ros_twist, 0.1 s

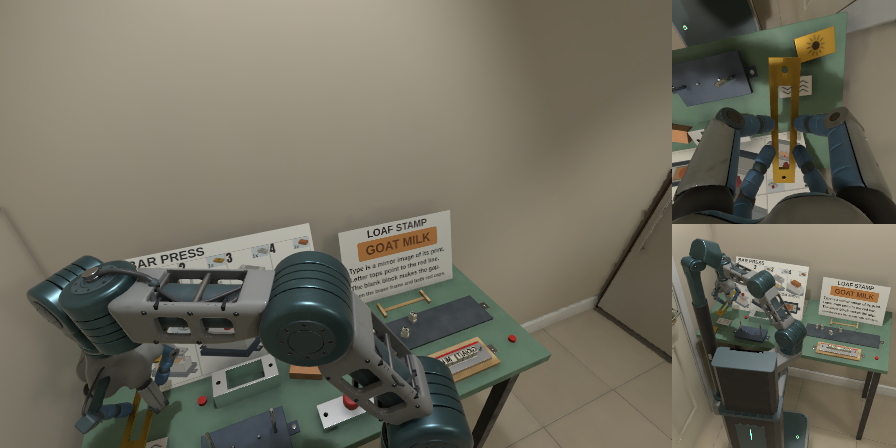R 453 259 937, 13 1 -99, 88 46 12, 41, tips 0 -30 156, 31 0 156, 0 30 157, -30 0 156. Base. Camera 19 120 1476, 74 -41 -53, -48 -88 0

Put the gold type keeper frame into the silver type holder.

twist: {linear: {x: -0.058, y: -0.272, z: 0.017}, angular: {x: 0.18, y: -0.53, z: -0.92}}
gripper: {position: 0.026}
thumb: {thumb_x: 0.000, thumb_y: 0.000, thumb_z: 0.000}
index: {index_x: 0.000, index_y: 0.000, index_z: 0.000}
middle: {middle_x: 0.000, middle_y: 0.000, middle_z: 0.000}
ring: {ring_x: 0.000, ring_y: 0.000, ring_z: 0.000}
cmd_vel: {linear: {x: 0.000, y: 0.000}, angular: {z: 0.00}}
